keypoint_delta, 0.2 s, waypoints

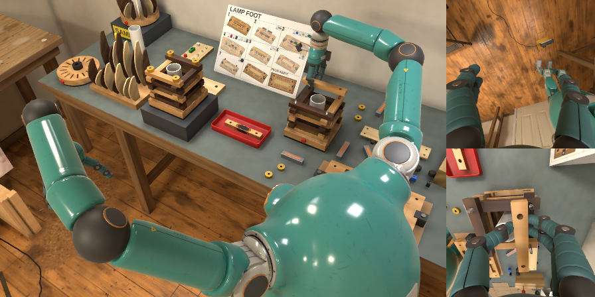R 284 904 1181, 1 100 -1, 56 0 83, 18, tips 0 -18 145, 12 18 146, -12 18 146. L -391 754 601, 0 100 1, 84 -1 54, 126, tips 0 75 145, 12 -74 147, -12 -74 147. Base. Camera 1112, -4 73 69, 100 5 0

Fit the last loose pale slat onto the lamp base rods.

R509509518508499512493499489t500519492i500485495m500485494 L500500501500501498500499498 B500500500
